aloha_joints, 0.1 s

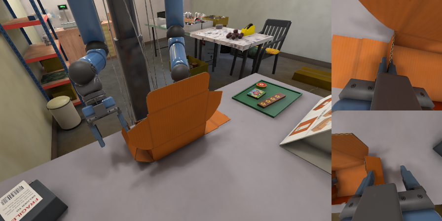R joints 17 -9 109 14 -70 -15, 485 -287 127, 54 7 -84, -2 -100 -9, 76. L joints -30 2 80 -16 -59 36, 497 37 21, 47 0 -88, 1 -100 0, 6. Torso joints 792. Base. Camera 892 -288 495, -71 34 -61, 49 87 -9
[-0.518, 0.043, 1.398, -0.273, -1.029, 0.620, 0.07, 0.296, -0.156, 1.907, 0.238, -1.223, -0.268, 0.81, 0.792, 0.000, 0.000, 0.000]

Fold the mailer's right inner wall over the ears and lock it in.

[-0.526, 0.047, 1.364, -0.296, -1.008, 0.645, 0.04, 0.249, -0.107, 1.864, 0.295, -1.286, -0.208, 0.81, 0.792, 0.000, 0.000, 0.000]
